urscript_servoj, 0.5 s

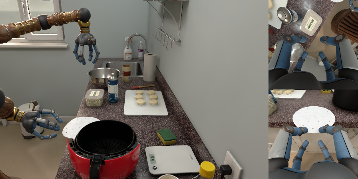R joints -3 79 -133 120 1 -103 -95, 535 153 909, 88 26 -39, -7 -76 -65, 60, tips 0 -40 179, 40 0 179, 0 40 179, -40 0 179. L joints 80 97 -79 107 100 -99 118, 579 518 1201, 0 0 -100, 0 -100 0, 72, tips 0 46 179, 45 0 179, 0 -46 179, -46 0 179. Torso joints 377. Base. Camera 1145 -714 1567, -18 90 -40, 98 20 2
servoj([-0.0550, 1.3834, -2.3228, 2.0921, 0.0117, -1.7892, -1.6659]) # right
rq_move(177) # right
set_thumb([0.000, -0.040, 0.179]) # right
set_index([0.040, 0.000, 0.179]) # right
set_middle([0.000, 0.040, 0.179]) # right
set_ring([-0.040, 0.000, 0.179]) # right
servoj([1.3984, 1.6951, -1.3738, 1.8623, 1.7463, -1.7210, 2.0601]) # left
rq_move(162) # left
set_thumb([0.000, 0.046, 0.179]) # left
set_index([0.045, 0.000, 0.179]) # left
set_middle([0.000, -0.046, 0.179]) # left
set_ring([-0.046, 0.000, 0.179]) # left
set_torso([0.377])
set_base([0.000, 0.000, 0.0000])

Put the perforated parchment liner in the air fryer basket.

servoj([-0.0458, 1.4004, -2.3110, 2.0564, 0.0222, -1.7358, -1.6759]) # right
rq_move(187) # right
set_thumb([0.000, -0.035, 0.179]) # right
set_index([0.035, 0.000, 0.179]) # right
set_middle([0.000, 0.035, 0.179]) # right
set_ring([-0.035, 0.000, 0.179]) # right
rq_move(161) # left
set_index([0.046, 0.000, 0.179]) # left
set_base([0.000, 0.000, -0.0002])
